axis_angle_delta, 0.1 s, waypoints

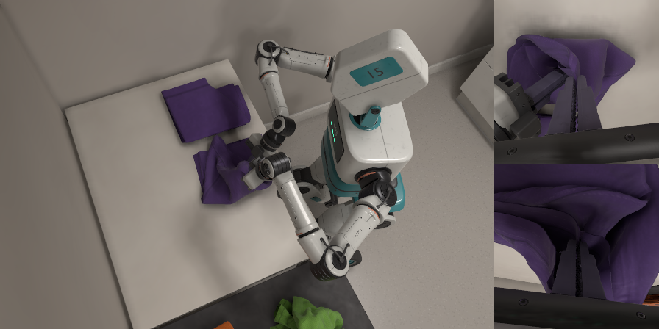R 463 75 845, 56 37 -74, -55 83 0, 4. L 443 124 947, 24 -29 -93, 78 63 0, 4. Base. Camera 560 737 2243, -8 -45 -89, -100 6 6

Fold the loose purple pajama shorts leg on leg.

right position: -0.1 0.0 -0.1; rotation: -0.18 -0.98 -0.03 0.2; gripper: 0.3
left position: 0.0 0.0 0.0; rotation: 0.58 0.81 -0.09 0.1; gripper: 0.2
base: 0.0 0.0 0.0
